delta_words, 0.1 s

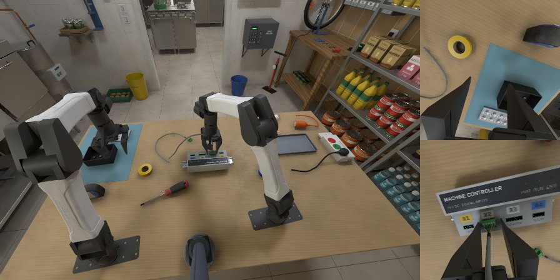R 10 596 466, 2 99 -13, -99 0 -10, 41. L -398 536 409, 1 100 -3, -97 0 -24, 75. Camera 644, 0 74 67, 100 0 0

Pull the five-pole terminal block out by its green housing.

R right 0 tipaway 0
